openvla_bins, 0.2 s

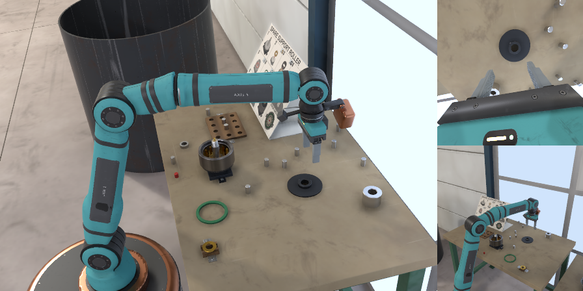R 277 16 1487, 9 80 59, -20 -57 80, 70. Base. Camera 1063, -10 -80 -59

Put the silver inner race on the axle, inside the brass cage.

161 143 120 128 128 128 162 128 128 128
